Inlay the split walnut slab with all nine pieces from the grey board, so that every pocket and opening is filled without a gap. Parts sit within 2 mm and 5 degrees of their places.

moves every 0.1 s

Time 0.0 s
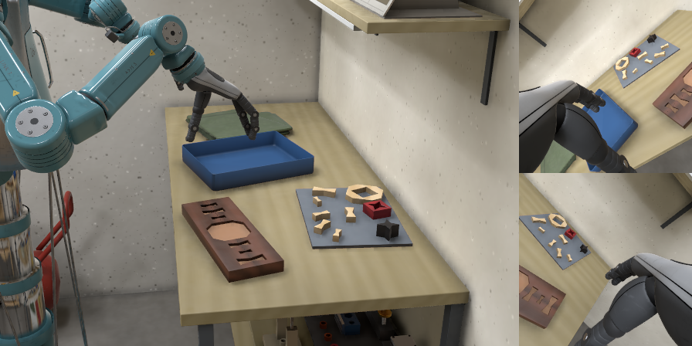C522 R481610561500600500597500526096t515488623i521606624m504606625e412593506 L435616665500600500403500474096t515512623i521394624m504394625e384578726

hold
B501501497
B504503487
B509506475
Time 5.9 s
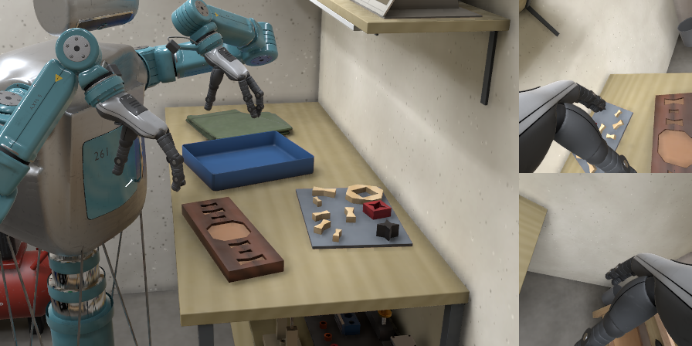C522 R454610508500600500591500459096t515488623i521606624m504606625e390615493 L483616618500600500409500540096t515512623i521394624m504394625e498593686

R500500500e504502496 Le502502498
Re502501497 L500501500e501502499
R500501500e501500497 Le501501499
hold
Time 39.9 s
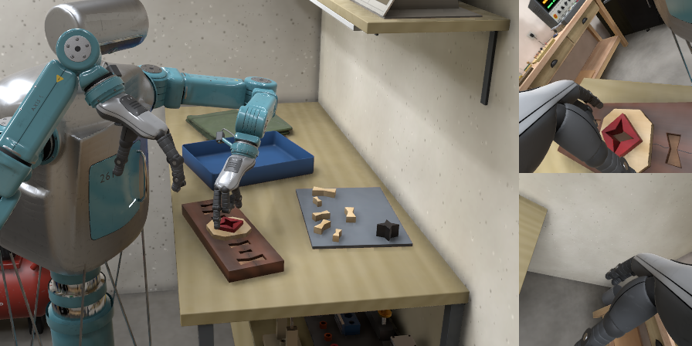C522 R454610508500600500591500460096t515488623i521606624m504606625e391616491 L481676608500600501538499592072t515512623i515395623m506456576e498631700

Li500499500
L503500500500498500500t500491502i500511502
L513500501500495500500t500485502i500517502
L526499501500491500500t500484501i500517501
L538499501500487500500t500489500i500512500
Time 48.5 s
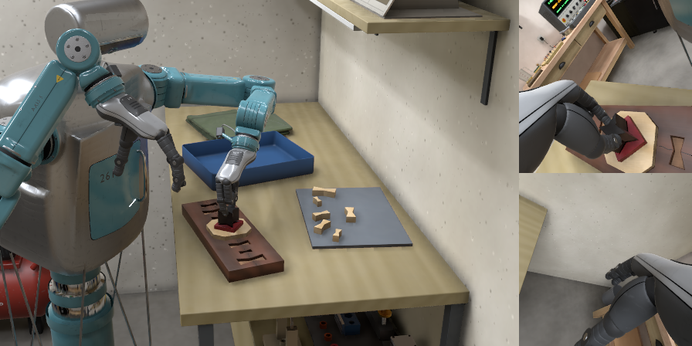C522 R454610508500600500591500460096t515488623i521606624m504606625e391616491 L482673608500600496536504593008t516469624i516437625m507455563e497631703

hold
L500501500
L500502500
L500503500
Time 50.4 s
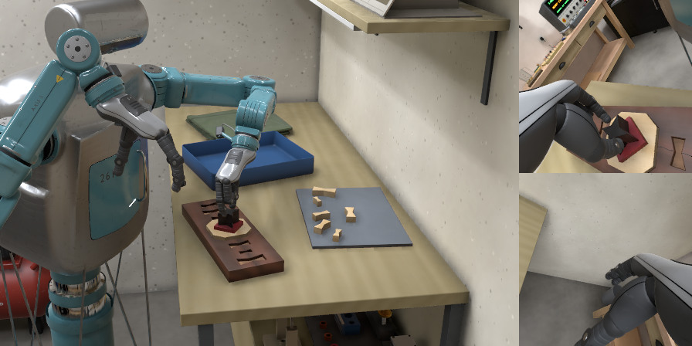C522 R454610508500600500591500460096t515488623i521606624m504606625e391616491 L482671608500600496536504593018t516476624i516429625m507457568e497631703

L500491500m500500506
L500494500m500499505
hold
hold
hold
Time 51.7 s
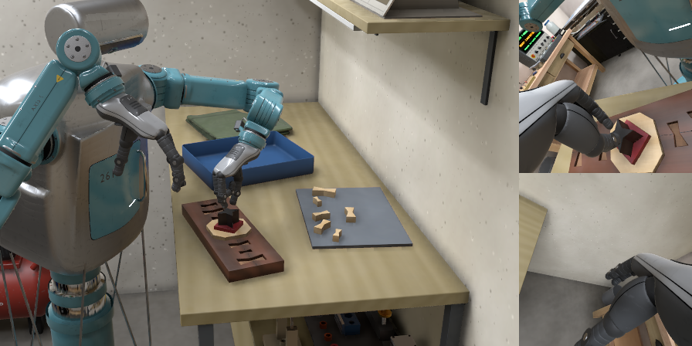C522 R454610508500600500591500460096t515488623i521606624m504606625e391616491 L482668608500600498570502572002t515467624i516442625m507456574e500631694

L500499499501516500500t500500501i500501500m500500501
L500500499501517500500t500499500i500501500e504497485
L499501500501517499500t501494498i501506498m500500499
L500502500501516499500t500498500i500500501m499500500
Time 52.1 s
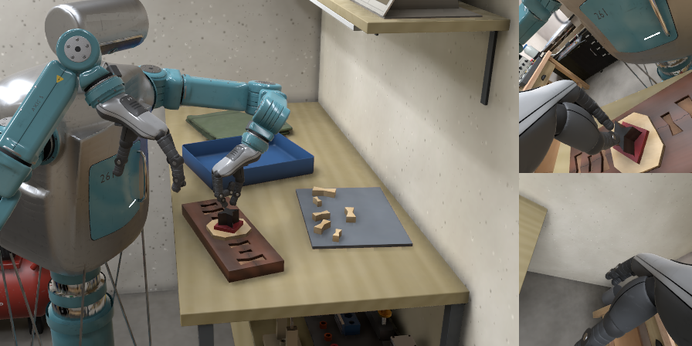C522 R454610508500600500591500460096t515488623i521606624m504606625e391616491 L482668608500600499585501553000t515463624i516445625m507456574e501630688

L500503500501514500500t500496499i500503499m500500499
L500505500500511500500t500491497i501507497m500500497
L500504499500506500500t500502501i500498501m500500501
hold
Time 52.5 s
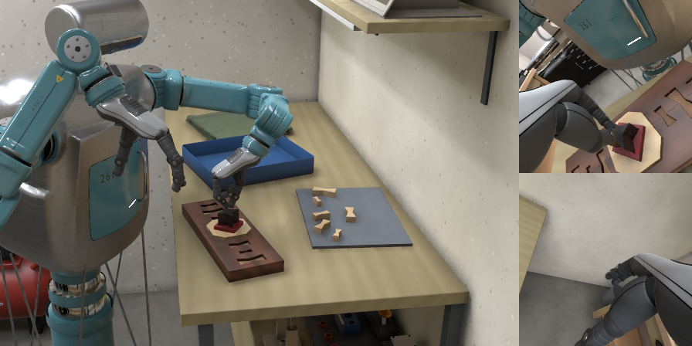C522 R454610508500600500591500460096t515488623i521606624m504606625e391616491 L481670608500600500592500539000t515459623i517448624m506456572e502631684

L500500500m500500502
hold
hold
L500502500
L500505500
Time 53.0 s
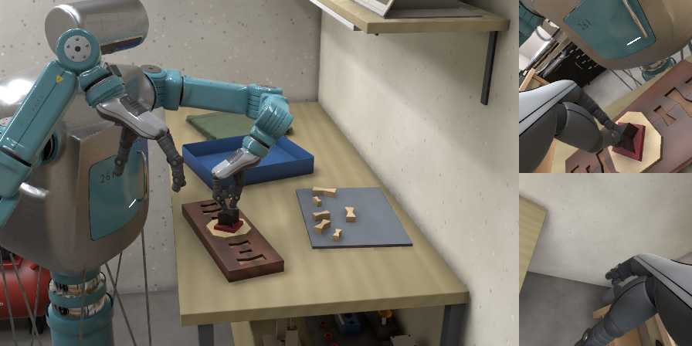C522 R454610508500600500591500460096t515488623i521606624m504606625e391616491 L482670608500600500592500538000t515463624i516443626m506456574e502631684

L500508501
L500509502501500500500
L500510501i500500499
L500511500t499500500
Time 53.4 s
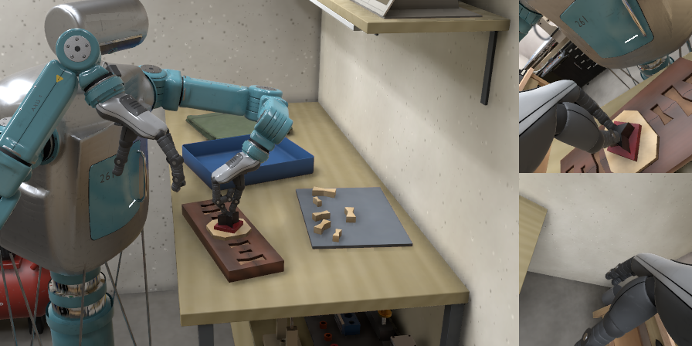C522 R454610508500600500591500460096t515488623i521606624m504606625e391616491 L481672609500600501592500538000t515463624i516443626m506456574e501633684

L500512500
L500512501i499499500
hold
L500506501
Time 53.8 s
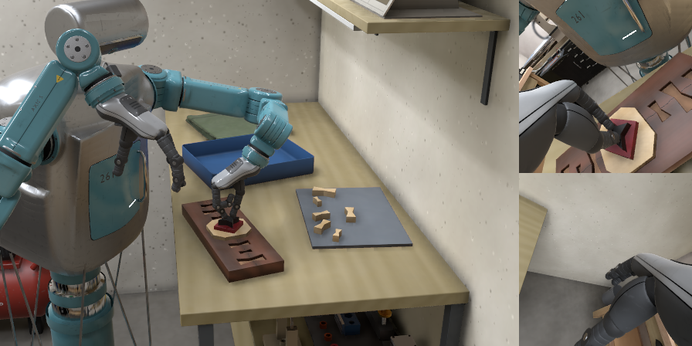C522 R454610508500600500591500460096t515488623i521606624m504606625e391616491 L481676608500600501592500538000t514464624i516444625m506456574e501634684

Lt501499500
hold
Li499499501
L500508501
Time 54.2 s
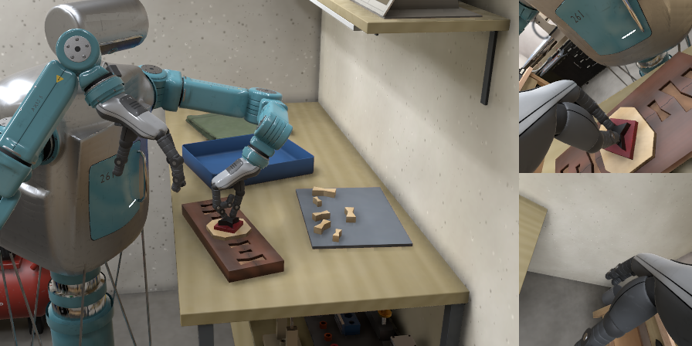C522 R454610508500600500591500460096t515488623i521606624m504606625e391616491 L481676608500600501592500538000t514463624i516443625m506456574e501634684

L500517502501500500500
L500519502
hold
Li499497501
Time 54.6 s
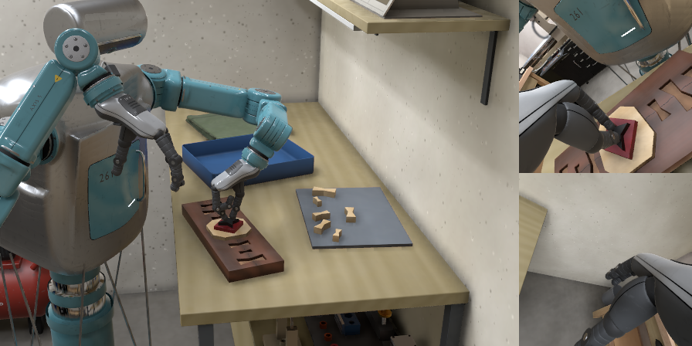C522 R454610508500600500591500460096t515488623i521606624m504606625e391616491 L481677608500600500592500539000t514464625i516445625m506456574e501635684

Lt502499500
hold
Li499496501
hold
L502516504t502501499i499493500
L506504506501495500500t502507499i498487500
L512491510501488500500t502515499i498479499e499491517
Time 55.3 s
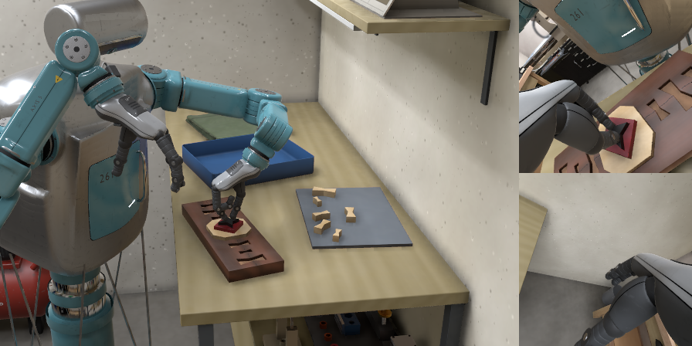C522 R454610508500600500591500460096t515488623i521606624m504606625e391616491 L482677608500600500592500539000t515463624i516443625m506456574e501635685

L519488515500484500500t501518500i499476499
L522491518499482500500t499512501i500488500
L524498520500482500500i501499501
L525500520500481500500i501505501
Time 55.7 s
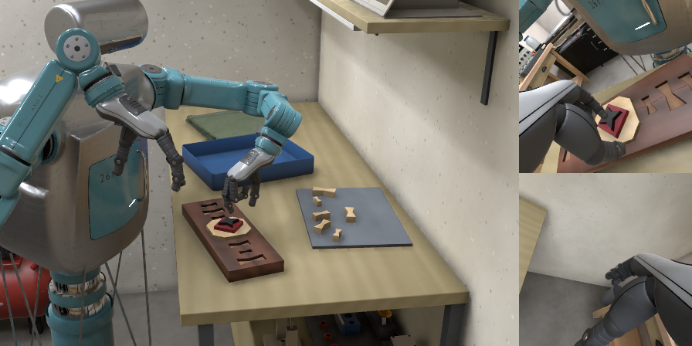C522 R454610508500600500591500460096t515488623i521606624m504606625e391616491 L491673616500600501578500562027t516481624i515421625m506456574e499632697

L525501520500481500500i500505500
L524500520500482500500
L525500520499482500500
L525500521499482500500
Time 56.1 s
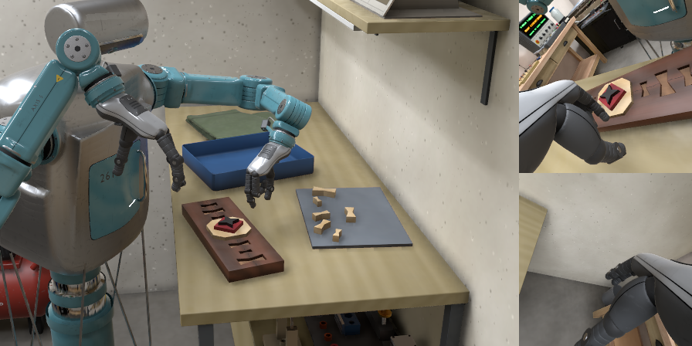C522 R454610508500600500591500460096t515488623i521606624m504606625e391616491 L501673625499600500559500581025t515481625i515425625m506456574e495631708

L525501521500481500500
L524501520500481499500e490492520
L524500520500482499500
L525500520500482500500
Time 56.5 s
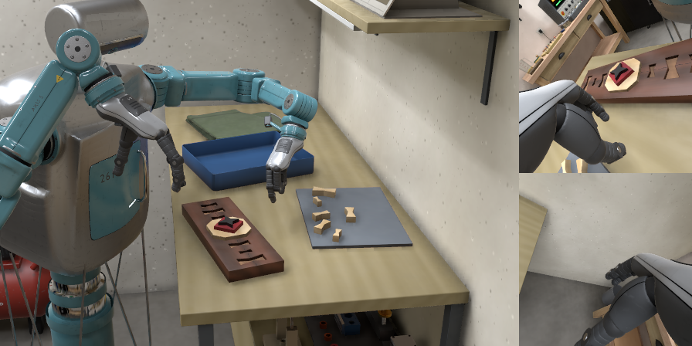C522 R454610508500600500591500460096t515488623i521606624m504606625e391616491 L510674632500600500538500593025t515481625i515425625m506456574e490629718

L525500520500482500500
L524500520499482500500
L524500520499481500500
L525501520500481500500
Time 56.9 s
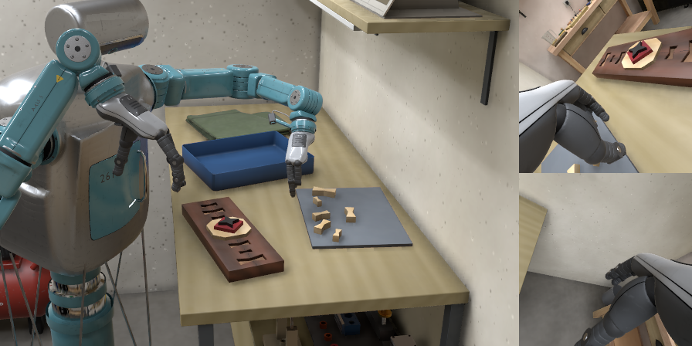C522 R454610508500600500591500460096t515488623i521606624m504606625e391616491 L521673641500600499512501599025t515481625i515425625m506456574e485628724

L525501520500482500500
L524501520500482499500
L524504520500481499500
L522508518500482500500
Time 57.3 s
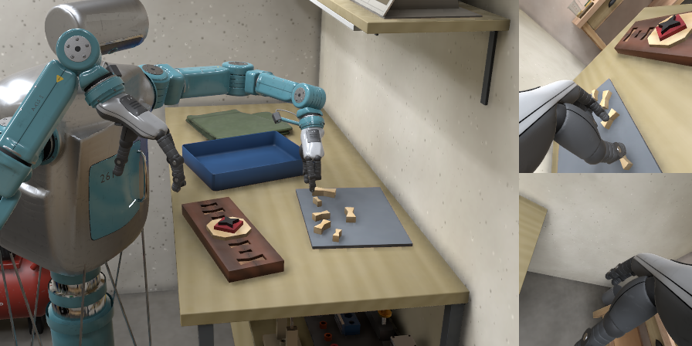C522 R454610508500600500591500460096t515488623i521606624m504606625e391616491 L532674651500600498481502598025t515481625i515425625m506456574e482627728

L516515514500485500500
L509518508500488500500
L504513504500493499500
hold
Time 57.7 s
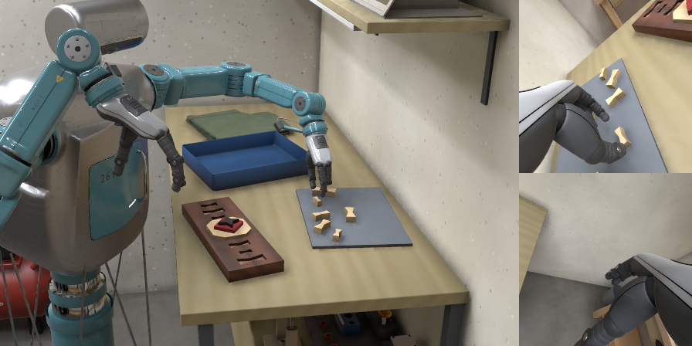C522 R454610508500600500591500460096t515488623i521606624m504606625e391616491 L537680655501600498464502593025t515481625i515425625m506456574e480628729

hold
hold
L500507500
L500514500
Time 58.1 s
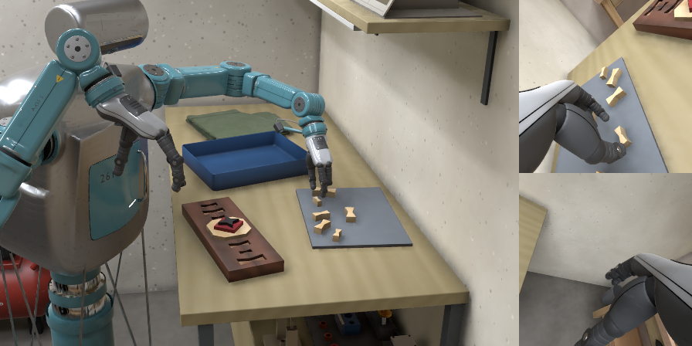C522 R454610508500600500591500460096t515488623i521606624m504606625e391616491 L537680655501600498464502593025t515481625i515425625m506456574e480628729

L500517499
L500514499
L500508500
hold
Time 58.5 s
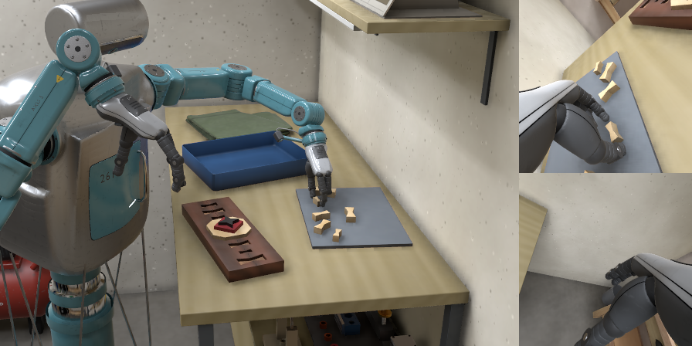C522 R454610508500600500591500460096t515488623i521606624m504606625e391616491 L537687655501600498464502593025t515481625i515425625m506456574e480630729

hold
Lt499497500i500502500
Lt499492500i500508500
Lt500488500i501511500
Lt500488500i500511500
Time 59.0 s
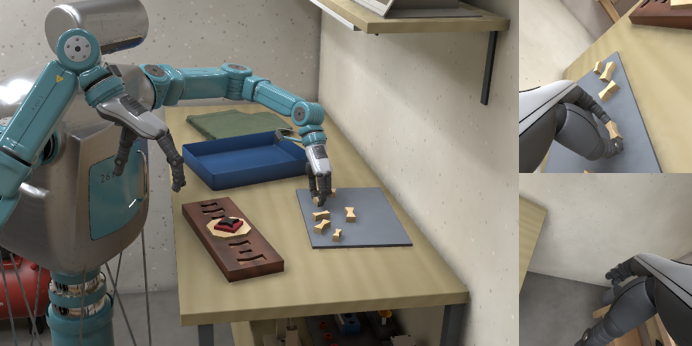C522 R454610508500600500591500460096t515488623i521606624m504606625e391616491 L537687655501600498464502593014t515473625i515433625m506456574e480630729

Lt501489500i501511500
Lt501495498i501505498m500500499
Lt501488496i502512496m500500497
Lt502483493i503517493
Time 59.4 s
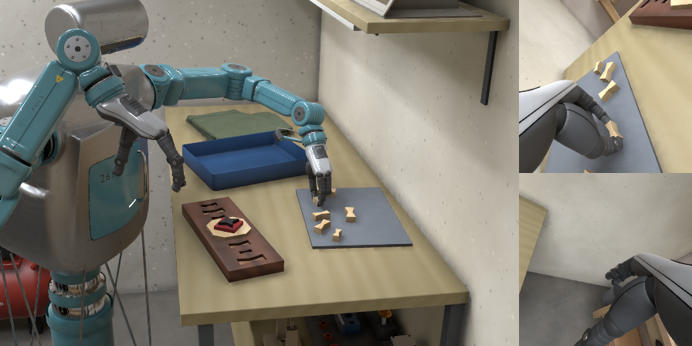C522 R454610508500600500591500460096t515488623i521606624m504606625e391616491 L537687655501600498464502593012t515472625i515434625m506456572e480629729

Lm500500497
Lt501480494i502518494m500500497
Lm500500497
Lm500500497
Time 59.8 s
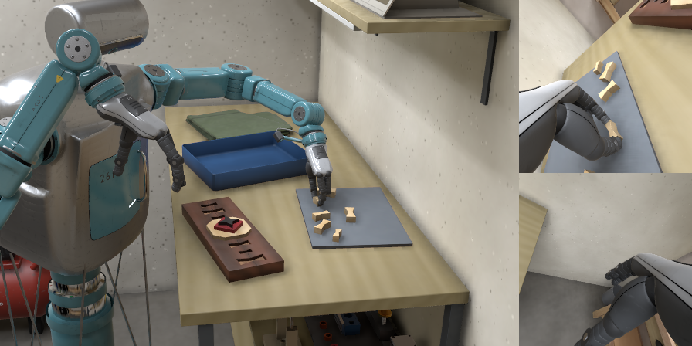C522 R454610508500600500591500460096t515488623i521606624m504606625e391616491 L537687655501600498464502593011t515472624i515435625m507456569e480630729

hold
Lm500500497
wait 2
L500499500m500500497
L500497500
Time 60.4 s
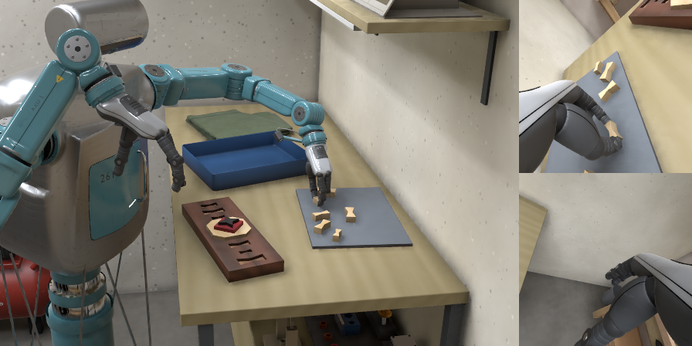C522 R454610508500600500591500460096t515488623i521606624m504606625e391616491 L537687655501600498464502593011t515472624i515435625m507456565e480630729

L500491500500501500500
L499483499500503501500m500499499
L497476495500507500500e503492498
L493472488500513500500e507492494
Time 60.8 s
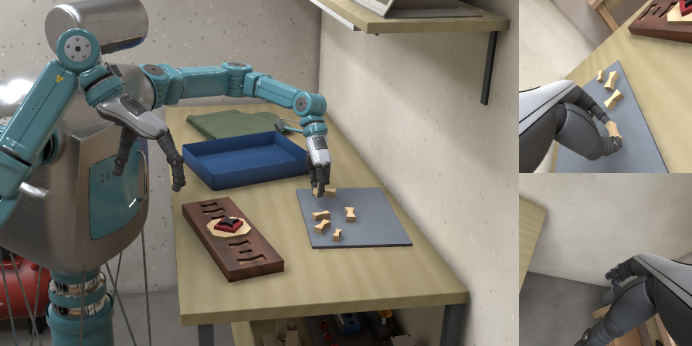C522 R454610508500600500591500460096t515488623i521606624m504606625e391616491 L537680654501600498468502595012t515472624i515435625m507455563e481628729

L487475480500517500500
L483483474500518501500
L482490470500518500500
L481494468500518500500
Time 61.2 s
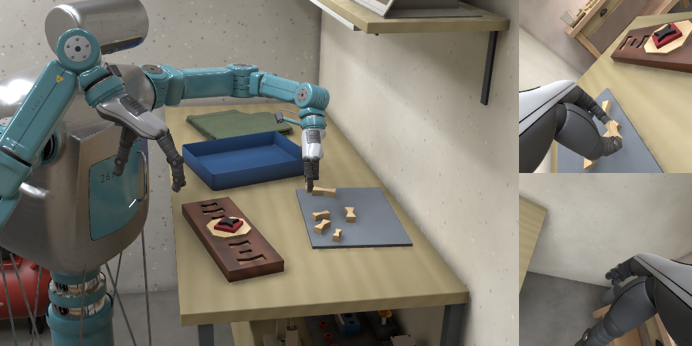C522 R454610508500600500591500460096t515488623i521606624m504606625e391616491 L530672644500600498493502600012t515472624i515435625m507455563e486627723

L480497468500518500500
L480499468500518501500
L480500468500518501500
L480500468499518500500e514502475
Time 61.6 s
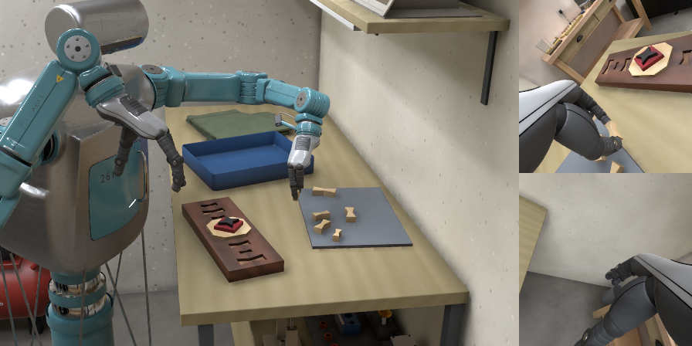C522 R454610508500600500591500460096t515488623i521606624m504606625e391616491 L521671628499600498523502597012t515472624i515435625m507455563e492629713

L480500468499517500500e513501474
L480500468500517500500e513502471
L480500468500518500500e512503468
L480501468500518500500
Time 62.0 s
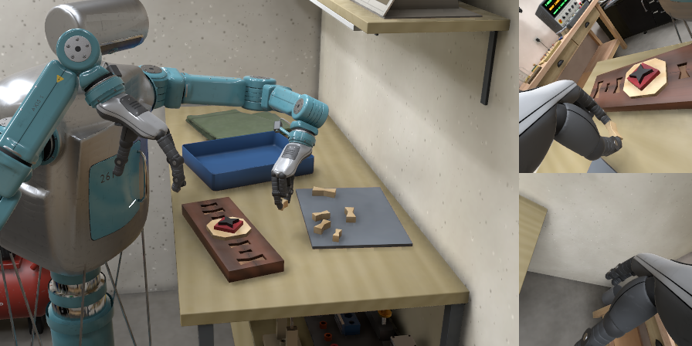C522 R454610508500600500591500460096t515488623i521606624m504606625e392616491 L513671615499600498548502588012t515472624i515435625m507455563e498630701

L479500468500518500500
L480500468500518500500
L480500468500518500500
L480500468500517500500
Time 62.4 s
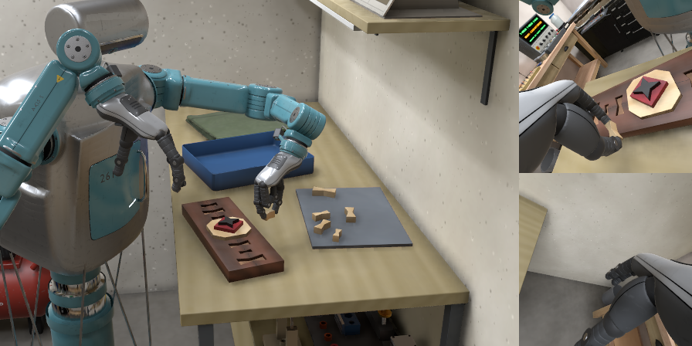C522 R454610508500600500591500460096t515488623i521606624m504606625e391616491 L504672601499600499569502572012t515472624i515435625m507455563e501632685

L480500469499517500500
L480501469499518500500e500499460
L480505469500518500500e498498457
L481510470500518499500e495501457
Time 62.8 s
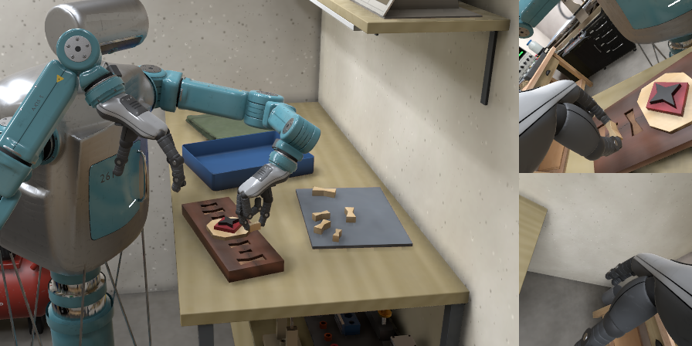C522 R454610508500600500591500460096t515488623i521606624m504606625e391616491 L497672589498600498584502555012t515472624i515435625m507455563e502632668

L485516476500516500500e493505464
L492520486500512500500
L497519495500507500500
L499512499
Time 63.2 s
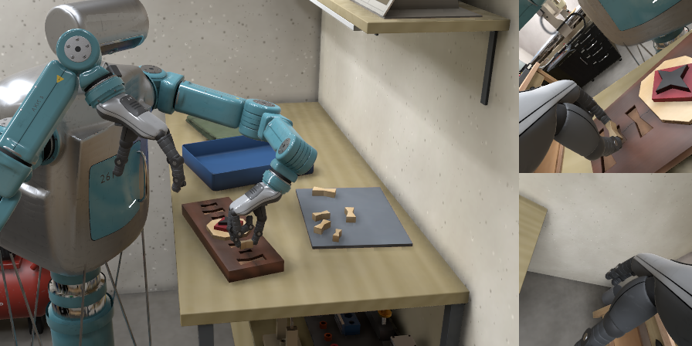C522 R454610508500600500591500460096t515488623i521606624m504606625e392616491 L492680583498600499592502538012t515472624i515435625m507455563e499634657

L500506500
L500502500
hold
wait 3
L500501500
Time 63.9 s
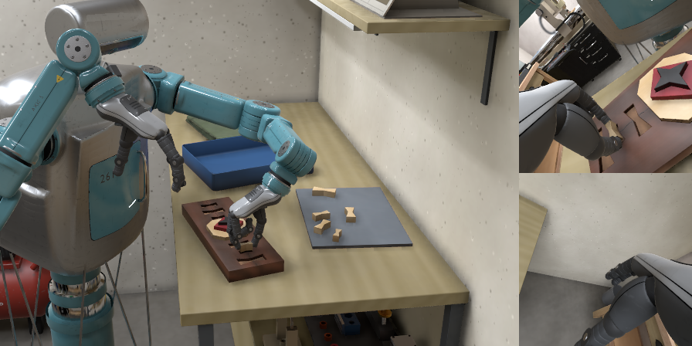C522 R454610508500600500591500460096t515488623i521606624m504606625e392616491 L492681582498600499592502538012t515472624i515435625m507455563e499635657

L500502500
L500503500
L500503500
L500502500
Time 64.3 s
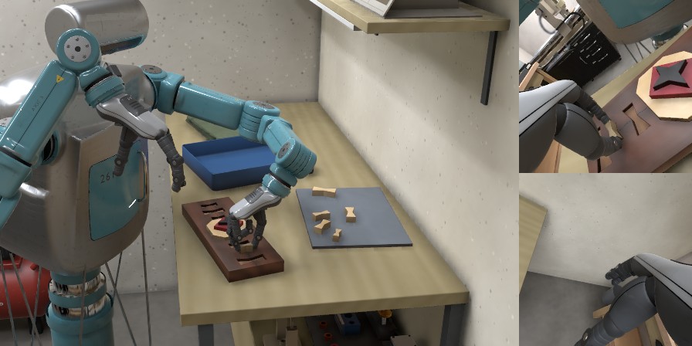C522 R454610508500600500591500460096t515488623i521606624m504606625e392616491 L492682583498600499592502538012t515472624i515435625m507455563e499636657

L500502500
hold
L500502500
hold
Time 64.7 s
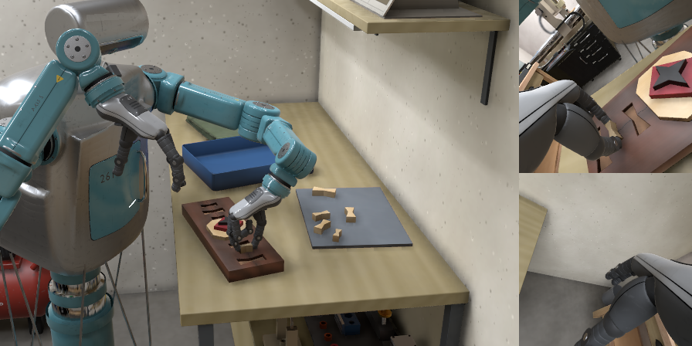C522 R454610508500600500591500460096t515488623i521606624m504606625e392616491 L492682582498600499592502538012t514472624i515435625m507455563e499636656

hold
L500501500t501490498i501509498
L500499500t500499500i500501500
Lt500501500i500499500
Lt500501500i500499500
Lt500502500i500498500
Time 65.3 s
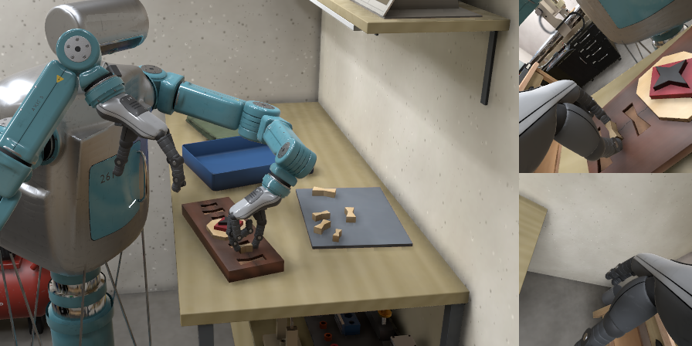C522 R454610508500600500591500460096t515488623i521606624m504606625e392616491 L492682583498600499592502538015t514474625i515432625m507455563e499636656

Lt500502500i500498500
L500496500t500508500i500493500m500501504
L500493500t500506500i500494500m500501506
L500491500t501505500m500500507
L500491500m500500506
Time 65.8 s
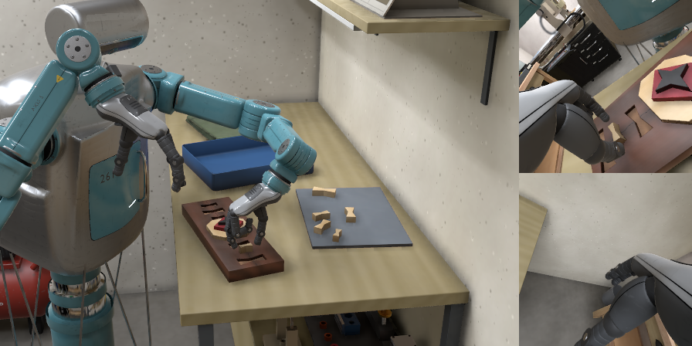C522 R454610508500600500591500460096t515488623i521606624m504606625e392616491 L492680582498600499592502538024t514480625i515426625m507456568e499635657

Lm499500505
Lm499501504
hold
hold
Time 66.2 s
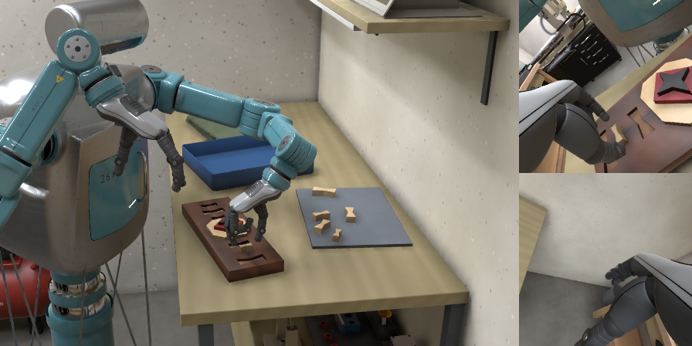C522 R454610508500600500591500460096t515488623i521606624m504606625e392616491 L492678583498600499592502538025t515481625i515425625m506457574e499634657

L500500500501500499500t500494500i500506500
L499500500501500498500t500488500i500511500
L499502500t500488500i501512500
L500504500t500488500i501512500
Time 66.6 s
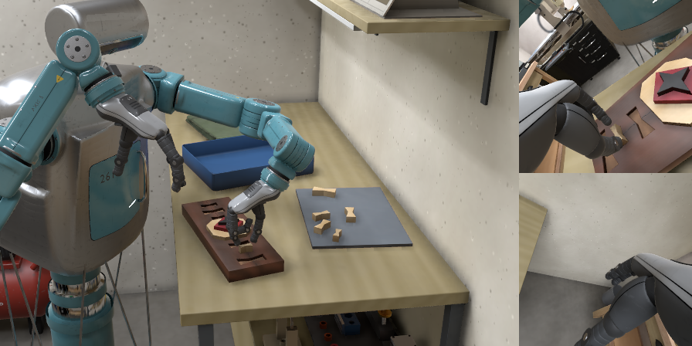C522 R454610508500600500591500460096t515488623i521606624m504606625e392616491 L492679583500600500592500538009t515470625i515436626m506457574e499634656

L500507501t500496499i500505499
L500508501501500500500t500500499i500502500
L500510502t500499500i500501500
L500513501t501493498i501508498m500500499
